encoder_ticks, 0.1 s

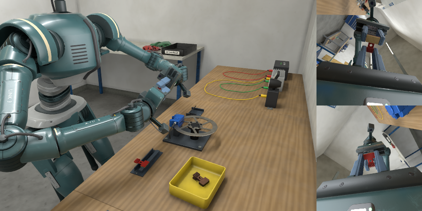R joints 38 48 -55 110 -38 32 -145, 425 -21 180, 13 99 0, -49 7 -87, 29. L joints 46 42 -61 103 -34 48 -145, 398 -5 196, -16 -99 0, 49 -7 87, 17. Torso joints 388. Base. Camera 658 -777 476, -29 87 -39, 95 32 0
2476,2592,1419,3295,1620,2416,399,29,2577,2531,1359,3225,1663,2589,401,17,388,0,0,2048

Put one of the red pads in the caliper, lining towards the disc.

2474,2594,1419,3300,1619,2407,400,44,2577,2531,1359,3225,1663,2589,401,0,388,0,0,2048
